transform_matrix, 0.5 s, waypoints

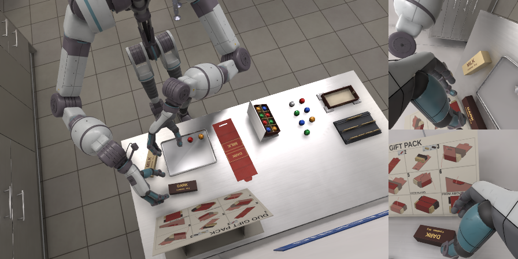R 704 -256 102, 21 61 -76, 95 -31 1, 72, tips 21 12 153, 30 104 155, 6 104 155. L 579 -162 151, 69 -3 -72, 15 98 10, 72, tips 22 -12 154, 30 -104 155, 6 -104 155. Camera 1008 -185 1218, -38 13 -91, 45 89 -6
right matrix: 0.231 0.951 0.207 0.704 0.725 -0.310 0.615 -0.256 0.649 0.008 -0.761 0.102; gripper: 0.072; thumb: 0.021 0.012 0.153; index: 0.030 0.104 0.155; middle: 0.006 0.104 0.155
left matrix: -0.710 0.146 0.689 0.579 0.174 0.984 -0.028 -0.162 -0.682 0.100 -0.724 0.151; gripper: 0.072; thumb: 0.022 -0.012 0.154; index: 0.030 -0.104 0.155; middle: 0.006 -0.104 0.155

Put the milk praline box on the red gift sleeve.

right thumb: 0.022 0.011 0.153
left matrix: -0.634 0.559 0.535 0.523 0.433 0.829 -0.353 -0.240 -0.641 0.008 -0.768 0.107; gripper: 0.073; index: 0.030 -0.103 0.155; middle: 0.006 -0.103 0.155
